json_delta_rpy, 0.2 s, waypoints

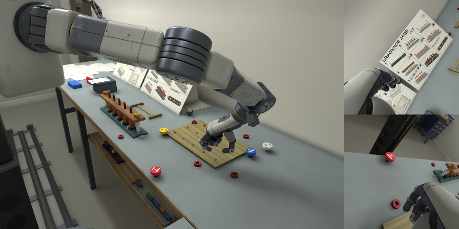R 392 -513 60, 0 1 -100, -49 87 1, 19, tips 16 23 106, 17 71 108, 7 43 75, -10 40 66, -21 39 60. L 511 377 432, 0 0 -100, -77 64 0, 96, tips 15 12 123, 21 -106 124, 4 -106 125, -13 -107 122, -28 -104 102. Base. Camera -201 -862 509, 67 61 -42, 68 -74 -1

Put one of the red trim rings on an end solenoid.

{"right": {"position": {"x": 4.8, "y": -51.4, "z": -19.0}, "rotation": {"roll": -0.6, "pitch": 0.0, "yaw": -0.7}, "thumb": {"thumb_x": -0.1, "thumb_y": -0.6, "thumb_z": 0.2}, "index": {"index_x": -0.4, "index_y": 0.2, "index_z": 0.0}, "middle": {"middle_x": 0.0, "middle_y": 0.0, "middle_z": 0.1}, "ring": {"ring_x": -0.1, "ring_y": 0.3, "ring_z": 0.8}, "little": {"little_x": 0.3, "little_y": 0.0, "little_z": 0.1}}, "left": {"position": {"x": 0.2, "y": -0.1, "z": 0.1}}}
